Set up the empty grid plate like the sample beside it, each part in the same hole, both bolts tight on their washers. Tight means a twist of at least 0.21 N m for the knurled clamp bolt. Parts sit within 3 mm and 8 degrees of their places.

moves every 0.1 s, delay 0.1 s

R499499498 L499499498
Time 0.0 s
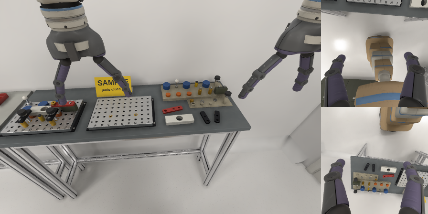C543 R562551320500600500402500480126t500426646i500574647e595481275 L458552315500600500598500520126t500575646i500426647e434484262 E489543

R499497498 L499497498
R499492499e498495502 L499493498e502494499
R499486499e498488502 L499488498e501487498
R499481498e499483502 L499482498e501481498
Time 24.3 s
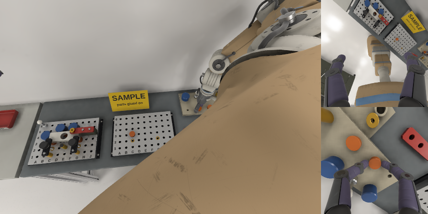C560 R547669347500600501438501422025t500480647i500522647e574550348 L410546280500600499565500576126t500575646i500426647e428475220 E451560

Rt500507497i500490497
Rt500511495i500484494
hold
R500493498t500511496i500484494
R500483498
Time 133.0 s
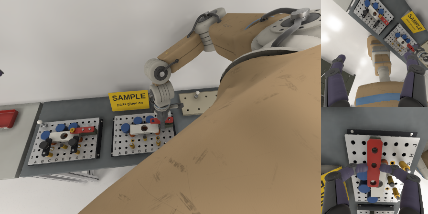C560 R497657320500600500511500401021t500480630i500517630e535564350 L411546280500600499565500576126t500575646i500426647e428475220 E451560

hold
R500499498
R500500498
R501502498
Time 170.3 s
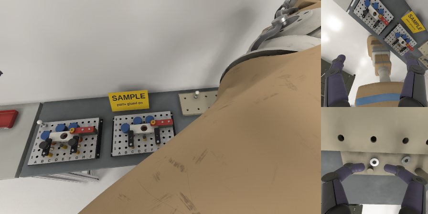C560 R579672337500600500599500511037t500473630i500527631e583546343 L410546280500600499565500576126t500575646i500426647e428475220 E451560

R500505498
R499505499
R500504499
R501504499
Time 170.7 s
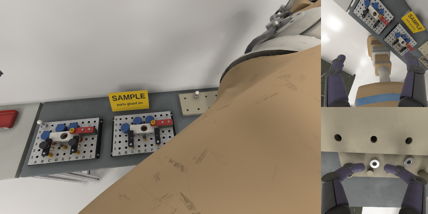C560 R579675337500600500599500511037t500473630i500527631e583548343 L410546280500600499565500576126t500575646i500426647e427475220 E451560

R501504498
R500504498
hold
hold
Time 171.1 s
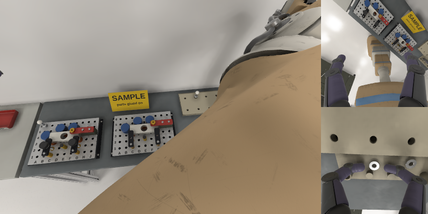C560 R579677337500600500599500511037t500473630i500527631e582551343 L410546280500600499565500576126t500575646i500426647e427475220 E451560

hold
Rt500506500i500495500
hold
Ri500495500
Rt500502500i500495500
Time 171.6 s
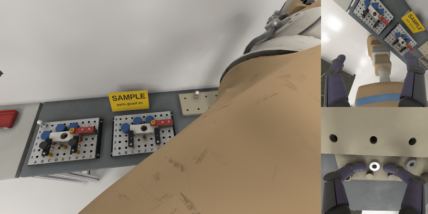C560 R579677337500600500599500511030t500477630i500524630e581551343 L410546280500600499565500576126t500575646i500426647e427475220 E451560

Rt500501500i500495500
Rt500502500i500495500
Rt500503500i500495500
Rt500504500i500495500
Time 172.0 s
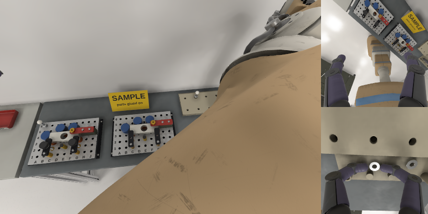C560 R579677337500600500599500511022t500479630i500518630e581551343 L410546280500600499565500576126t500575646i500426647e427475220 E451560

Rt500504500i500495500
Rt500499499i500499499
Rt500501498i500496497
R500500499t500502498i500495497
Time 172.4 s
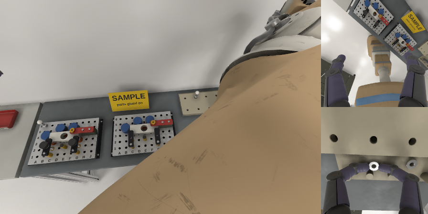C560 R579677337500600500599500511017t500482630i500515631e582551343 L410546280500600499565500576126t500575646i500426647e428475220 E451560

Rt500504499i500495498
R500499499
hold
Rt500503499
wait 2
R500496499
R500493499
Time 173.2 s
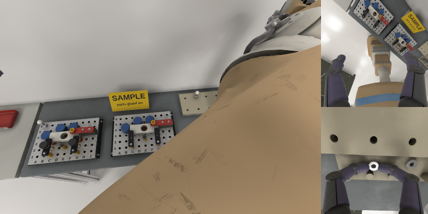C560 R579677337500600500599500511016t500482629i500515630e582551343 L410546280500600499565500576126t500575646i500426647e428475220 E451560

R500488499
R499483498
R490476495
R478470492
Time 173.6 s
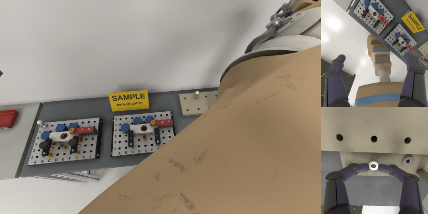C560 R579672336500600500599500511016t500482630i500514630e583547342 L410546280500600499565500576126t500575646i500426647e427475220 E451560

R461472488
R449479484
R441486482
R440490481
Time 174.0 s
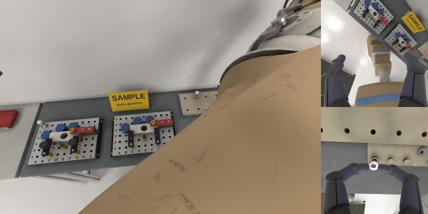C560 R562663332500600501599500511016t500482630i500514630e586541342 L410546280500600499565500576126t500575646i500426647e427475220 E451560

R439491481
R440491481
R441491482e451527517
R439491481
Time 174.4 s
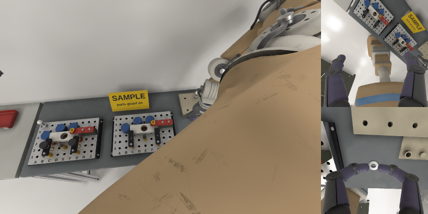C560 R538659324499600500599500511016t500482630i500514630e575550347 L410546280500600499565500576126t500575646i500426647e428475220 E451560

R439491481
R438491480
R440491481
R441491481
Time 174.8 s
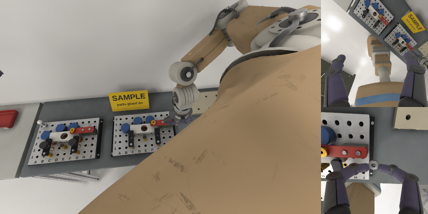C560 R513656317499600500599501511016t500482630i500514630e550560352 L410546280500600499565500576126t500575646i500426647e428475220 E451560

R439490480500500499500e426502492
R441491480e428493488
R441491481e432486484
R441492481e439486479
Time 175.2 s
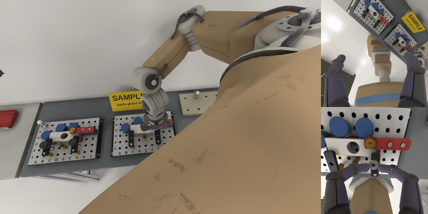C560 R489653309500600500599500511015t500482630i500514630e521562349 L411546280500600499565501576126t500575646i500426647e428475220 E451560

R444497482
R449504483
R464512488
R480517493
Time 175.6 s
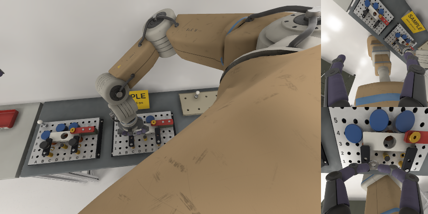C560 R467653303501600500599499511016t500482630i500514630e500559339 L411546280500600499565500576126t500575646i500426647e429475220 E451560

R494515497
R500510499
hold
R501501499
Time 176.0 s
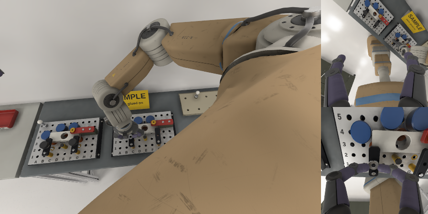C560 R464659302501600500599499511016t500482630i500514630e496562334 L411546280500600500565500576126t500575646i500426647e429475220 E451560

hold
hold
R501499499
R501501498
R501503498
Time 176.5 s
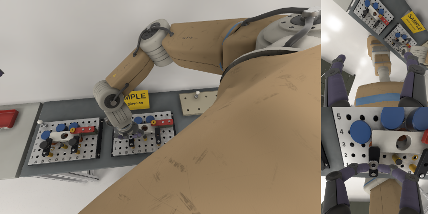C560 R464660302500600500599500511016t500482630i500514630e496563334 L411546280500600500565500576126t500575646i500426647e429475220 E451560

R501504499
R501503499
hold
hold
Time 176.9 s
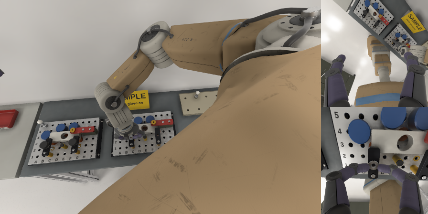C560 R464661301500600500599500512016t500482630i500514630e497564333 L411546280500600500565500576126t500575646i500426647e429475220 E451560

Rt500503499i500496499
Rt500501500i500499500
Rt500499500i500501500
Rt500497500i500503500
Rt500494501i500505500
Rt500490501i500511500
R500498499t500494500
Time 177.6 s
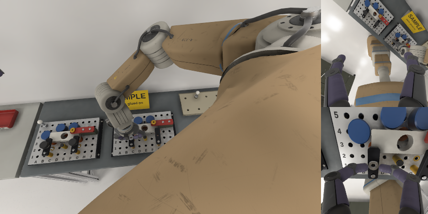C560 R464661301500600500599500511023t500478630i500517630e497564333 L411546280500600499565500576126t500575646i500426647e429475220 E451560

hold
hold
hold
hold
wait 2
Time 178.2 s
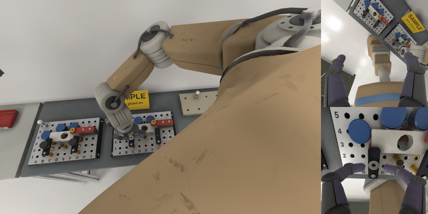C560 R464661301500600500599500511036t500473630i500526630e497564333 L411546280500600500565500576126t500575646i500426647e429475220 E451560

R501495499
R502489500
R514482504
R530479507
R548483512500499500500
